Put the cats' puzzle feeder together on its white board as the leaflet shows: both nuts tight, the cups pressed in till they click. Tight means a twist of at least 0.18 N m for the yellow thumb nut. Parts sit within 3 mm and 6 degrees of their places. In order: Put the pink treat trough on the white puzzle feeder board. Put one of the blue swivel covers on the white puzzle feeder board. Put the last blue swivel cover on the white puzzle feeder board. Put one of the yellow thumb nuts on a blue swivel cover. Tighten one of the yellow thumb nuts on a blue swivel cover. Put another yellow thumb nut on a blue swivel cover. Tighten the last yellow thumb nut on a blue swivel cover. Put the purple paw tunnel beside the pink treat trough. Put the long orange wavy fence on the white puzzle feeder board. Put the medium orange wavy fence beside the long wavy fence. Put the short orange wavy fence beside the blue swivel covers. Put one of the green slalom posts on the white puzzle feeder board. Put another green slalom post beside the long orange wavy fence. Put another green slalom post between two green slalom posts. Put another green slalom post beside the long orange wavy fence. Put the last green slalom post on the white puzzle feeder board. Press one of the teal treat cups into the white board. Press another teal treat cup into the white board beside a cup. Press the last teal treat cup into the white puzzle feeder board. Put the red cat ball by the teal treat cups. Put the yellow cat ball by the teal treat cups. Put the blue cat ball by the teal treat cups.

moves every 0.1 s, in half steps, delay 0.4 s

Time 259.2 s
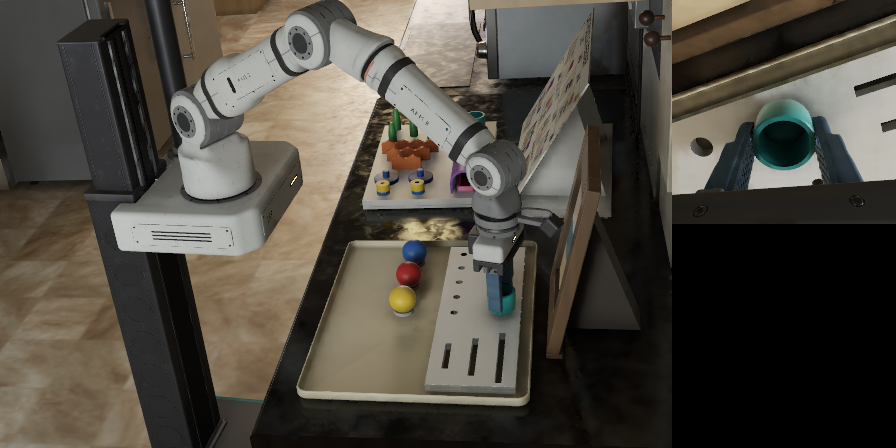C529 R541729585500600500458500409043e479632643

R503468603500488500500
R502484609501484502500
R502494612501482502500
R503494613501482502500
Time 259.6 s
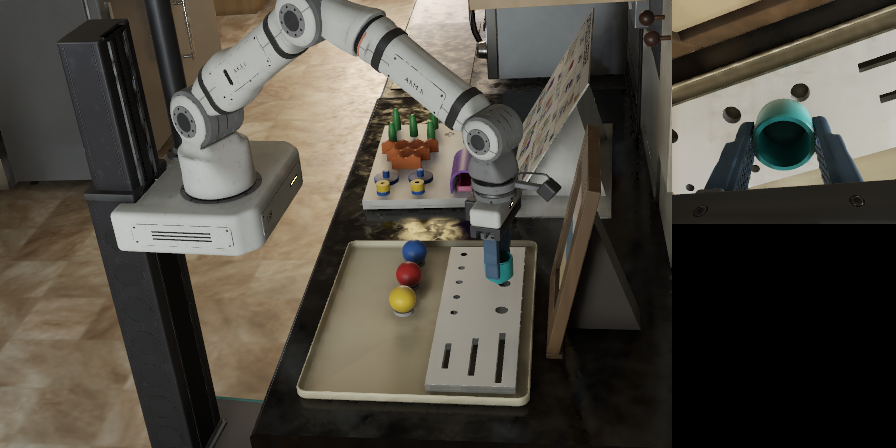C529 R541715595500600499460499408043e476621651

R501494614502482499500
R501494614502482499500
R501494614502482499500
R503494613501482502500
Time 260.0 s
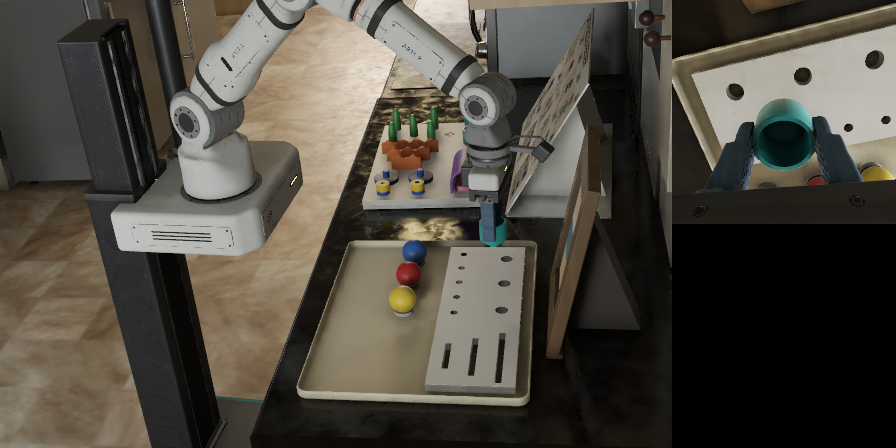C529 R542713617500600499471499404043e474611663

R503492613501482502500
R502494612501482502500
R501494614502482499500
R503494613502482499500
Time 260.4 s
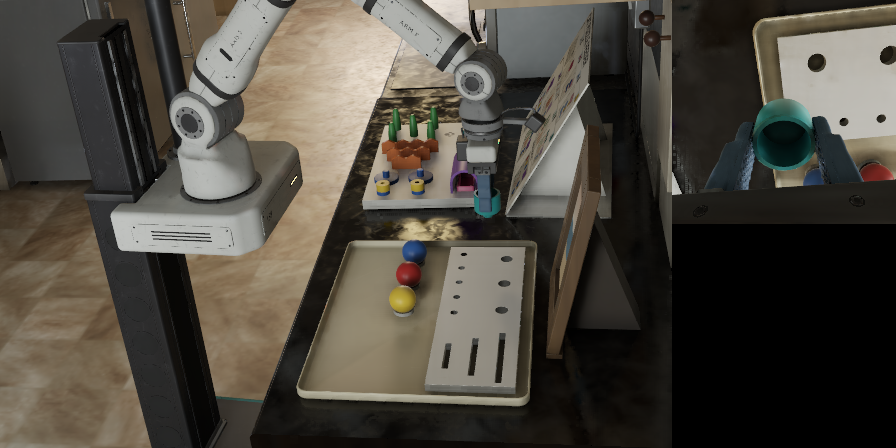C529 R542712638501600499482499402043e472605672

R503492613500482500500
R503494613500482500500
R501494614500482500500
R502494612503482500500
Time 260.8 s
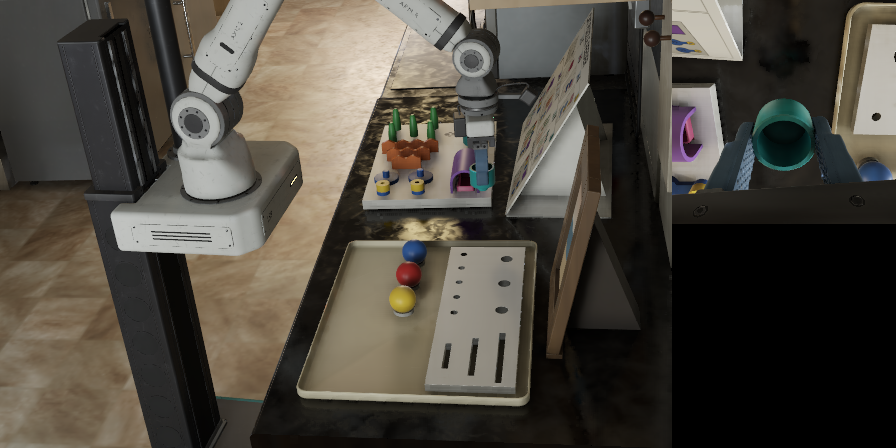C529 R543711661500600500494500400043e470601683

R502494612503482500500
R503494613503482500500
R503494613500482500500
R502498612500482500500
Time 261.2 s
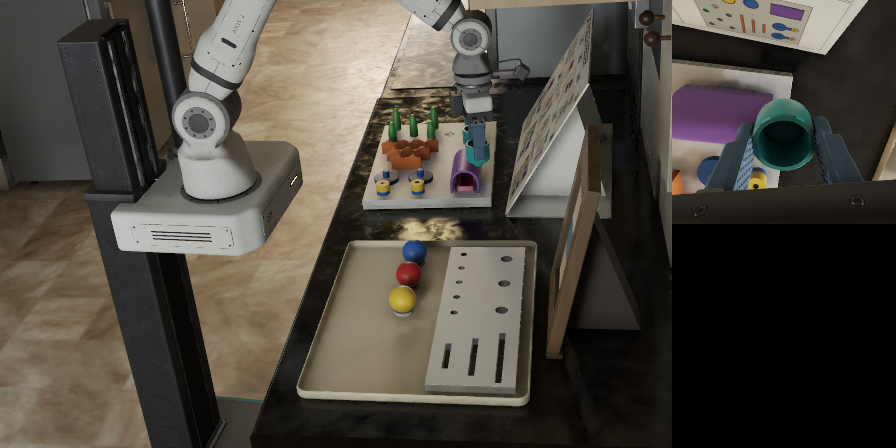C529 R543710687500600499509499400043e468598696

R502512606502484499500
R502534592502488499500
R501560564500492500500
R501572537501496502500
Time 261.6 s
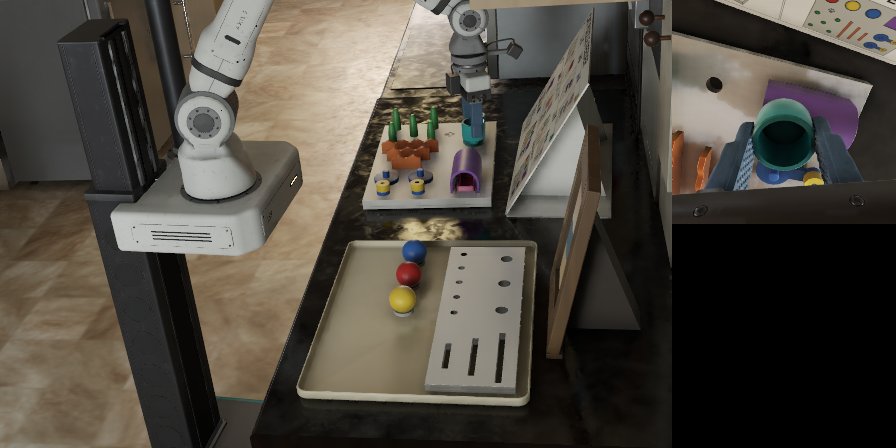C529 R544709707500600499520499402043e467597703

R501562514
R500540503
hold
hold
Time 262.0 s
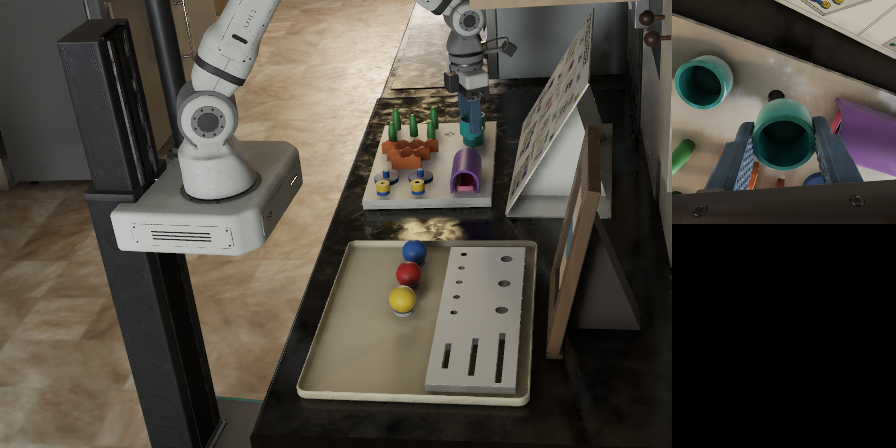C529 R544719724500600499527499404043e473602712

R500500500
R500500500
hold
R500502500
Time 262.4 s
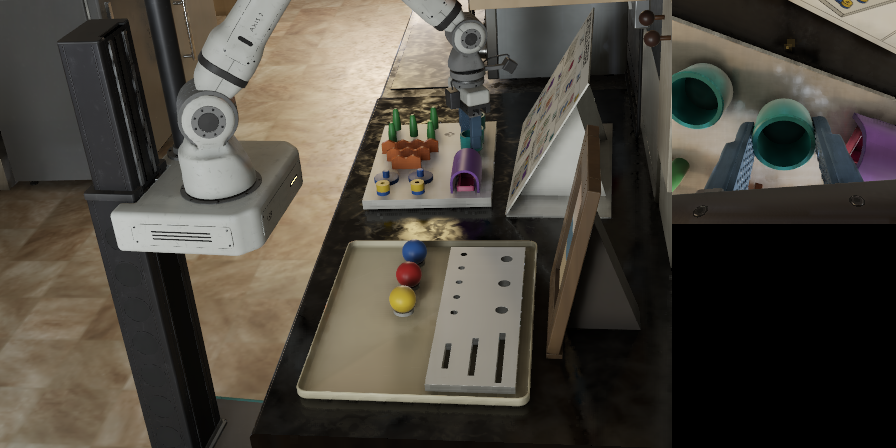C529 R544724724500600500527500404043e476604712

R498508501
R498512501
R501512502499500498500
R500510500
R500510500
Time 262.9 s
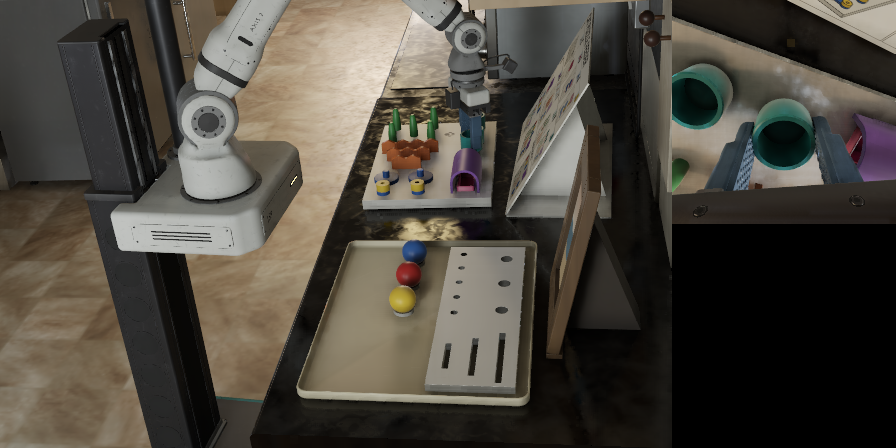C529 R544725724500600500527500404043e476604712

R500512500
R500512500
R500512500
R500510500
